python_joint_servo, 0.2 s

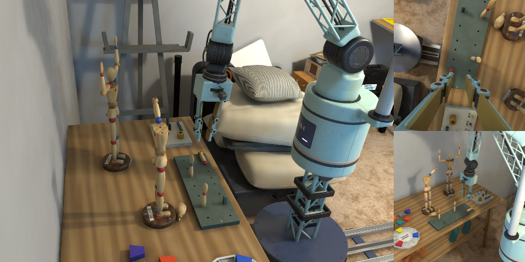R joints 1 39 136 -70 0 -23, 595 -5 172, 9 0 -100, 99 5 9, 34. Torso joints 229. Camera 1000 1130 889, -27 -82 -50, -96 28 7
arm.servo_j([0.010, 0.683, 2.366, -1.228, -0.002, -0.406])
arm.gripper.move(0.034)
torso.move(0.229)

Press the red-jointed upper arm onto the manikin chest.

arm.servo_j([0.082, 0.770, 2.353, -1.477, -0.086, -0.189])
